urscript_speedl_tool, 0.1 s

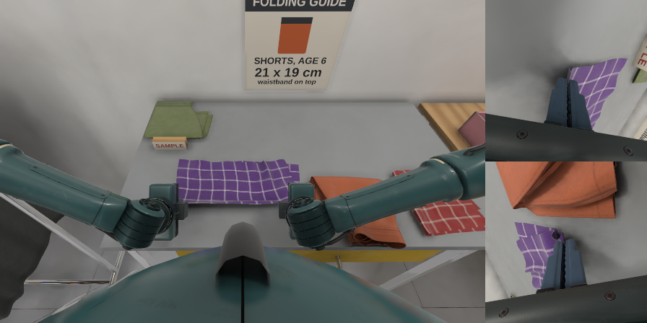R 131 509 295, 11 77 62, 1 63 -78, 2. L -161 509 292, 1 79 62, 0 -62 79, 2. Base. Head 0 50. Camera 1313, 0 76 64, 100 0 0

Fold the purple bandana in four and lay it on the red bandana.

speedl(in_tool([-0.010, 0.010, -0.009, -0.06, 0.10, -0.01]), a=5) # right
rq_move(248) # right
speedl(in_tool([-0.021, -0.008, -0.006, 0.00, 0.06, -0.07]), a=5) # left
rq_move(248) # left
set_base([0.000, 0.000, 0.00])
set_head([0.00, 0.00])
